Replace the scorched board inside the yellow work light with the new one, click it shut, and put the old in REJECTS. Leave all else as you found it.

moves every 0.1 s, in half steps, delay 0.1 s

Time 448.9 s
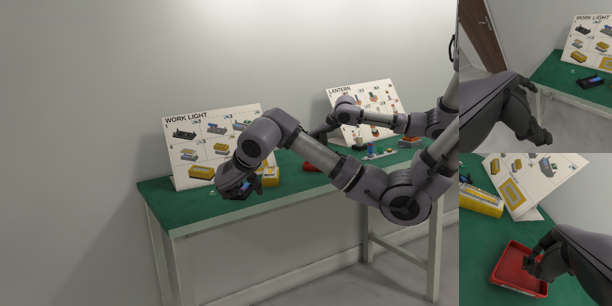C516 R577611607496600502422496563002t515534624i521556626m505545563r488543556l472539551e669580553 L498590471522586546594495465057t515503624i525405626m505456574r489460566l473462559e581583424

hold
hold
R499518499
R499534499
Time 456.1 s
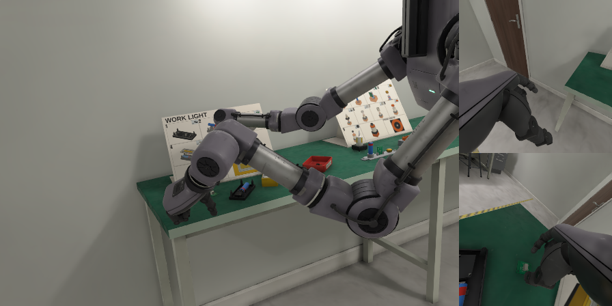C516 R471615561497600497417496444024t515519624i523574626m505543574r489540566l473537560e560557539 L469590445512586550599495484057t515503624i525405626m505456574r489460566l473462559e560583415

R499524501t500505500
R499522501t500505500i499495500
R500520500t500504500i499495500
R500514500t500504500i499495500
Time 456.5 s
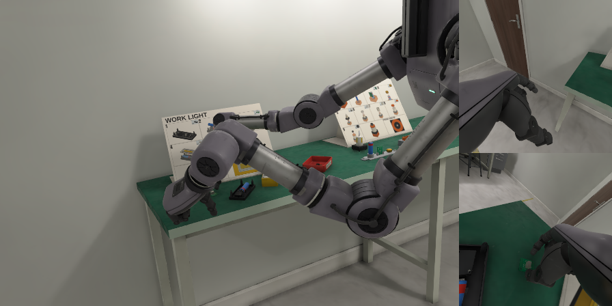C516 R471620561497600497417496444016t515525624i522569626m505543574r489540566l473537560e558555539 L469590445512586550599495484057t515503624i525405626m505456574r489460566l473462559e560583415

R501508499t500504500i499495500
Rt500505500i499495500
R500502500t500505500i499494500
Rt500504500i499494500
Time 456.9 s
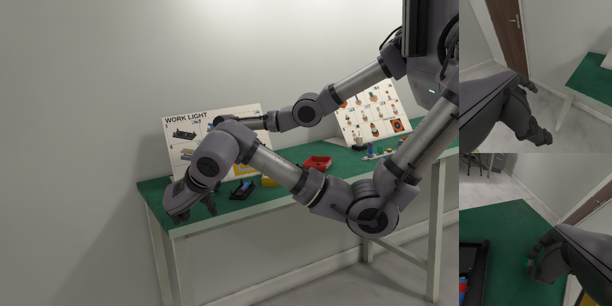C516 R471622561497600497417496444008t515529624i522562626m505543574r489540566l473537560e558554539 L469590445512586550599495484057t515503624i525405626m505456574r489460566l473462559e560583415

Rt500505500i499494500
Rt500505500i499494500
Rt501502499i500496499
Rt501507498i499493497m500500499r500500499l500500499
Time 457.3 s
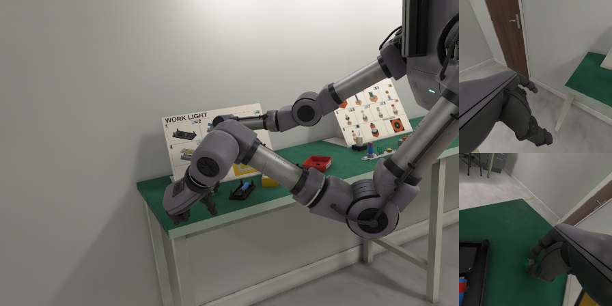C516 R471622561497600497417496444002t515533625i521557627m505543574r489540566l473537560e557553539 L469590445512586550599495484057t515503624i525405626m505456574r489460566l473462559e560583415

Rt501511496i499489495m500500497r500500497l500500497
Rt501513496i499488495
Rt502513496i499488495m500500497r500500497l500500497
Rm500500497r500500497l500500498
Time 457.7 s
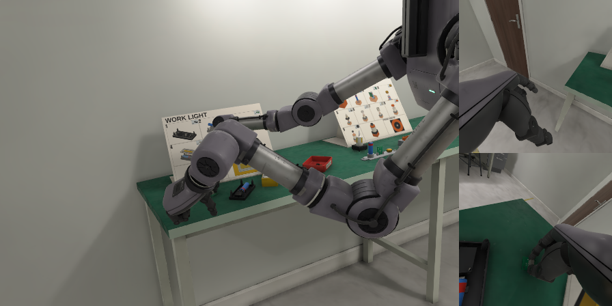C516 R471622561497600497417496444001t514534624i521556626m505543571r489540563l473537557e557553539 L469590445512586550599495484057t515503624i525405626m505456574r489460566l473462559e560583415

R500498500m500500497l500500498
R500484500m500500497r500500497l500500498
R500464500
R504442499m500500497r500501497l500501498
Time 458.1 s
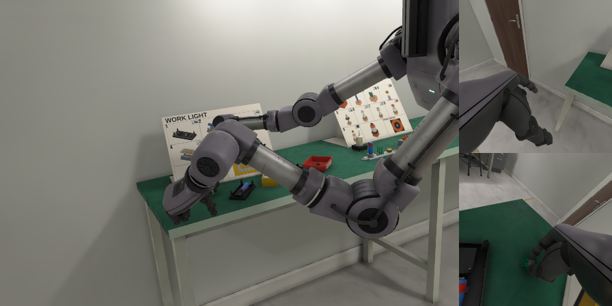C516 R471621561497600497417496444001t514533624i521555626m505543568r489540560l473537555e558554539 L469590445512586550599495484057t515503624i525405626m505456574r489460566l473462559e560583415

R506426497500502500500
R516436494500516500500t504513496m500500497r500501498l500501498
R525454488500532500500
R533478483499546499500m500501498r500501498l500501499
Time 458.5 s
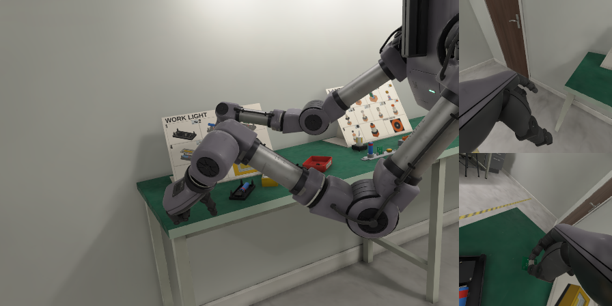C516 R472607561496600498415495448001t514533624i521555626m505544565r488541557l473538552e564562539 L469590445512586550599495484057t515503624i525405626m505456574r489460566l473462559e560583415

R532488482499554499500
R532496482500558500500
R535498482499556501500
R538502482500556500500
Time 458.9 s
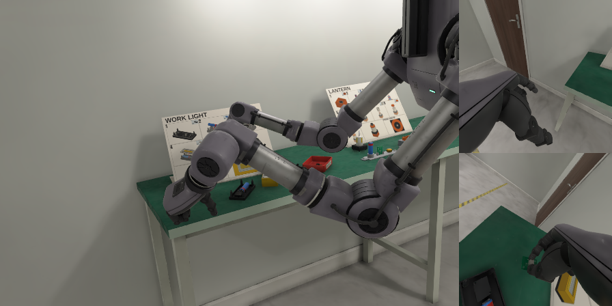C516 R480603557495600499401495486002t515533624i521556626m505544563r488542556l472539551e578579531 L469590445513586550599495484057t515503624i525405626m505456574r489460566l473462559e560583415

R538502482500556500500
R536502480500556500500
R536502480499556499500
R536502480500556497500
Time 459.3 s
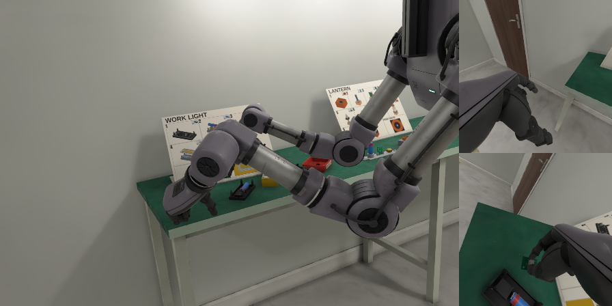C516 R487604554495600500403495522002t515533624i521556626m505544563r488542556l472539551e583585522 L469590445513586550599495484057t515503624i525405626m505456574r489460566l473462559e560583415

R532506482501554499500
R528520483501544499500
R523534487501534499500
R513542493500518497500
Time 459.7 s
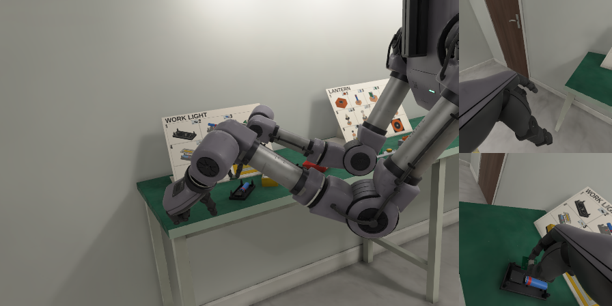C516 R494606550495600502419495558002t515533624i521556626m505544563r488542556l472539551e588589507 L469590445512586550599495484057t515503624i525405626m505456574r489460566l473462559e560583415

R503542497
R499526501
R500510500
hold
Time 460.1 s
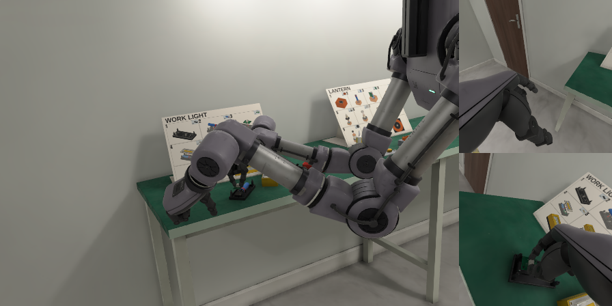C516 R495613549496600502422496563001t515533624i521556626m505544563r488542556l472539551e589590507 L469590445512586550599495484057t515503624i525405626m505456574r489460566l473462559e560583415

hold
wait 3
R501508501500504500500
R501516501499506501500
R503520500499506501500
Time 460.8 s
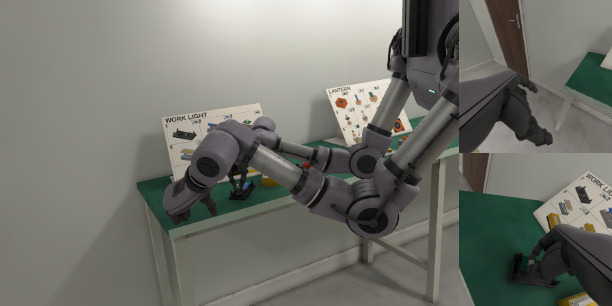C516 R496614549496600502423496564001t515533624i521556626m505544563r488542556l472539551e589590507 L469590445512586550599495484057t515503624i525405626m505456574r489460566l473462559e560583415

R501518501
R500514500
R500512500
R500510500
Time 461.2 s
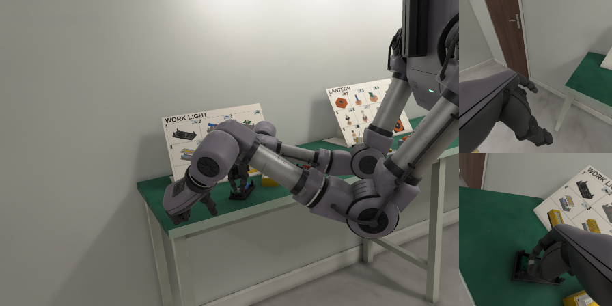C516 R496617549496600502424496565001t515533624i521556626m505544563r488542556l472539551e590590506 L469590445512586550599495484057t515503624i525405626m505456574r489460566l473462559e560583415

R500508500
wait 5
R500502500t501507498i499494498
R500504500t500499500i500499500
Ri500501500
R501502499
R501500499t501500500i500502500
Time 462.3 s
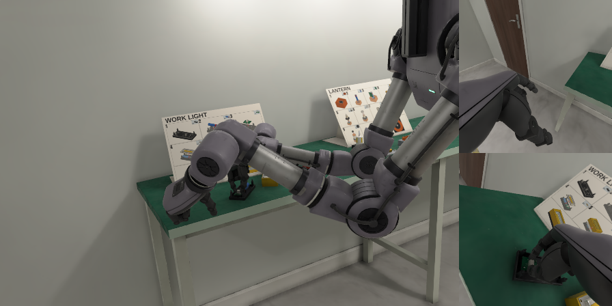C516 R496618549496600502424496565004t514532625i521557626m505544563r488542556l472539551e591590506 L469590445512586550599495484057t515503624i525405626m505456574r489460566l473462559e560583415

Rt500499500i500502500
R500496500t500495500i500506500m500500501r500500501
R500492500t500491500i501510500m500499505r500499505l500499504
R500476500m500500506r500497506l500498505
R501464501t501497500m500500506r500498507l500498505
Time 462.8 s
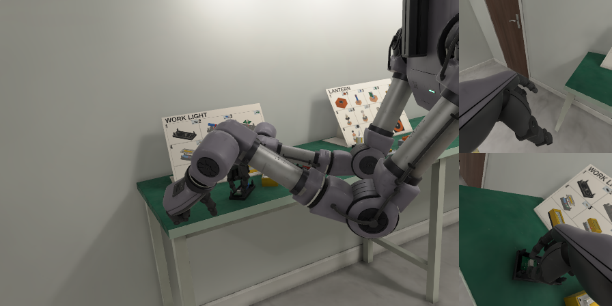C516 R496618549496600502424496565011t514527625i522563626m505544564r488542557l473539552e591590506 L469590445512586550599495484057t515503624i525405626m505456574r489460566l473462559e560583415

R507454507t500501500m500500506r500499505l500499504
R515456516t500502500m500499505r500500504l500500503
R524468526t500501500
R526484528m500500502
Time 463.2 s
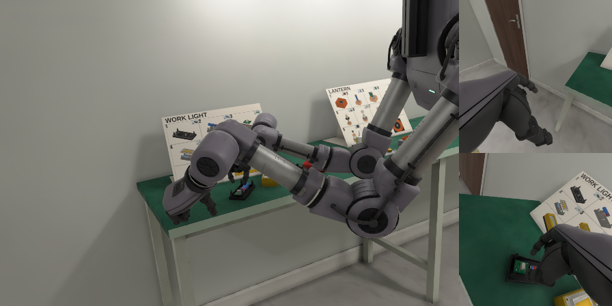C516 R497609551496600502424495565016t515525625i522568626m505543572r489540565l473537558e590590508 L469590445512586550599495484057t515503624i525405626m505456574r489460566l473462559e560583415

R518494519
hold
R500500500
hold
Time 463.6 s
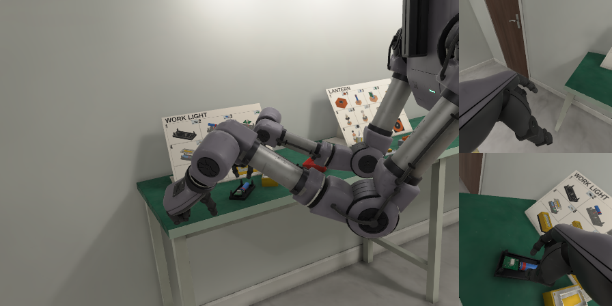C516 R501607555496600502424496565015t515525625i522568626m505543574r489540566l473537559e592591512 L469590445512586550599495484057t515503624i525405626m505456574r489460566l473462559e560583415

hold
Rt500496501i500505501m500500504
Rt500485502i502518502m500505522
R500500500t500472501i503530501m500528544
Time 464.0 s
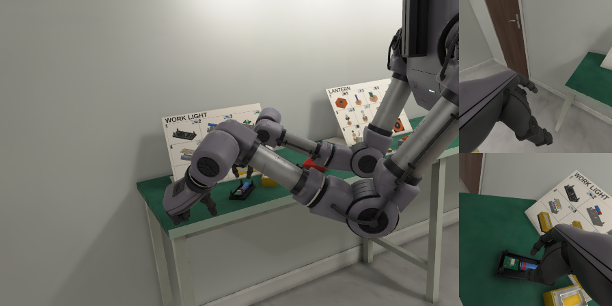C516 R501607554496600502424496565019t515523625i523571627m505543577r489540566l473537559e592591512 L469590445512586550599495484057t515503624i525405626m505456574r489460566l473462559e560583415

Rt500469498i503529498m500552544
Rt500477496i502519496m500555526
Rm500537507
Rm500517500
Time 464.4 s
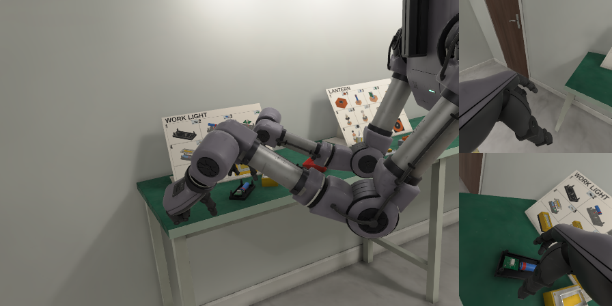C516 R501607554496600502424496565088t515492624i526601626m505590625r489540566l473537559e592591512 L469590445512586550599495484057t515503624i525405626m505456574r489460566l473462559e560583415

hold
Rm500502500
hold
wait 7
R503500503500498500500t501503501i500502499
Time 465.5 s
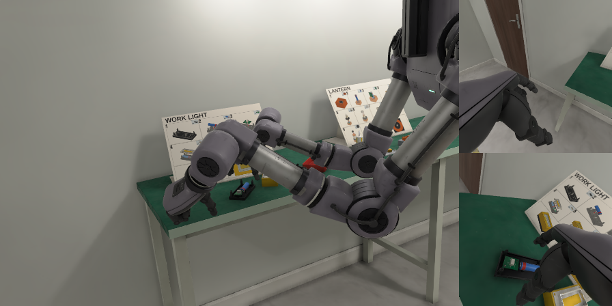C516 R501607554496600502424496565096t514488623i526601626m505607625r489540566l473537559e592591512 L469590445512586550599495484057t515503624i525405626m505456574r489460566l473462559e560583415

R512498513501492499500t501509502i500499500m500496500
R524496526501486499500t500512502i500496500m500492500
R542496546499476499500t500513501i499494499m500490500
R556494560499468499500t500511500i500496499m500489500
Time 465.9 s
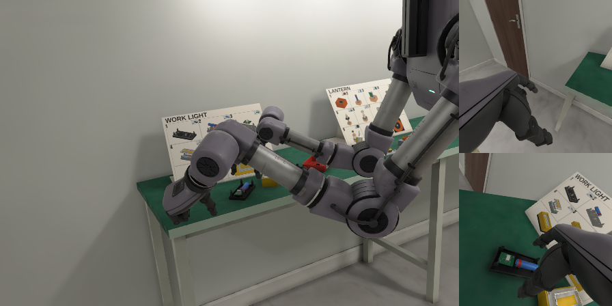C516 R504607558496600502420496560085t515498625i525595627m505601625r489540566l473537559e595591515 L469590445512586550599495484057t515503624i525405626m505456574r489460566l473462559e560583415

R568490574500460497500t500508499i500497498m500489500
R573488577500458497500t500502500i500496499m500495500
R571488574500460497500t500501500i500498500m500495500
R561492563499464499500i500497500m500496500
